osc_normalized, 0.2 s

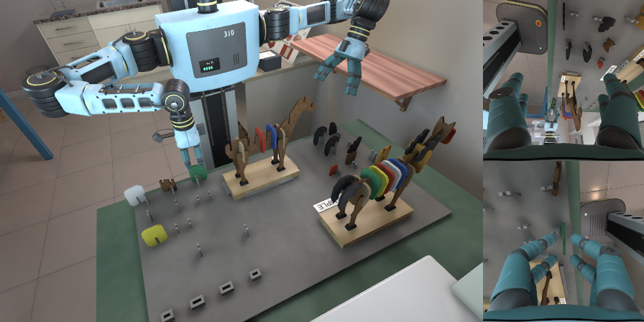R 332 -193 905, 0 0 -100, -99 12 0, 19, tips 19 -18 131, 19 18 131, -19 18 131, -19 -18 131. L 341 304 1035, 6 -42 -91, 99 14 0, 112, tips 19 66 131, 19 -66 131, -19 -66 131, -19 66 131. Base. Camera 922 -252 1419, -69 25 -68, 40 91 -7

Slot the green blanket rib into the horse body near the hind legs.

[0.001, 0.007, -0.083, 0.000, 0.000, 0.000, 0.66, 0.000, 0.000, 0.000, 0.000, 0.000, 0.000, 0.000, 0.000, 0.000, 0.000, 0.000, 0.000, 0.000, 0.000, 0.000, 0.000, 0.000, 0.000, -1.00, 0.000, 0.000, 0.000, 0.000, 0.000, 0.000, 0.000, 0.000, 0.000, 0.000, 0.000, 0.000, 0.000, 0.000, 0.000]
